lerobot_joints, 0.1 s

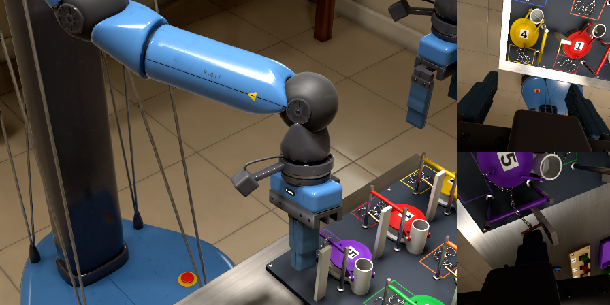R joints -23 30 56 -14 -77 -57, 611 -46 74, 22 -17 -96, 96 -12 24, 0. L joints 5 26 81 0 -107 -5, 583 264 174, 0 0 -100, 0 -100 0, 94. Torso joints 815. Base. Camera 1048 -561 784, -59 52 -62, 65 76 0
{"right_j1.pos": -23.2, "right_j2.pos": 29.6, "right_j3.pos": 55.6, "right_j4.pos": -14.3, "right_j5.pos": -77.4, "right_j6.pos": -56.7, "right_grip.pos": 1, "left_j1.pos": 5.5, "left_j2.pos": 25.8, "left_j3.pos": 81.5, "left_j4.pos": 0.0, "left_j5.pos": -107.3, "left_j6.pos": -5.5, "left_grip.pos": 100, "t1.pos": 815.4, "forward.pos": 0.0, "left.pos": 0.0, "turn_left.pos": 0.0}

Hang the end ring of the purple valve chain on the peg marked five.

{"right_j1.pos": -23.2, "right_j2.pos": 29.6, "right_j3.pos": 55.5, "right_j4.pos": -14.2, "right_j5.pos": -77.3, "right_j6.pos": -56.6, "right_grip.pos": 8, "left_j1.pos": 5.5, "left_j2.pos": 25.8, "left_j3.pos": 81.5, "left_j4.pos": 0.0, "left_j5.pos": -107.3, "left_j6.pos": -5.5, "left_grip.pos": 100, "t1.pos": 815.4, "forward.pos": 0.1, "left.pos": 0.0, "turn_left.pos": 0.0}
